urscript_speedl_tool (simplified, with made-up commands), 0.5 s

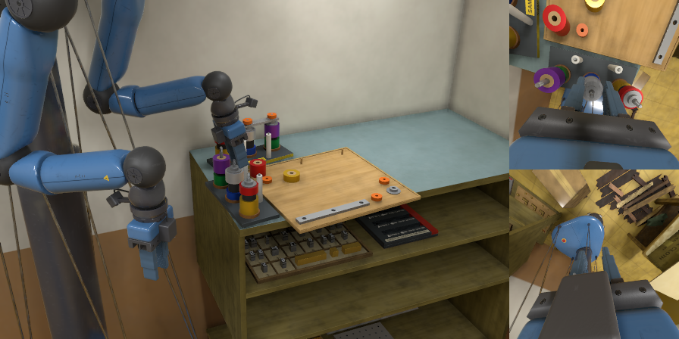R -203 684 915, 0 100 0, -35 0 -94, 30. L -51 676 1382, 21 97 12, 49 0 -87, 35. Base. Camera 808, -1 46 89, 100 1 0

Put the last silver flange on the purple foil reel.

right: speedl(in_tool([0.000, 0.000, 0.000, 0.00, 0.00, 0.00]), a=5)
right: rq_move(173)
left: speedl(in_tool([0.211, 0.053, -0.001, -0.02, 0.10, 0.05]), a=5)
left: rq_move(160)
set_base([0.000, 0.000, 0.000])
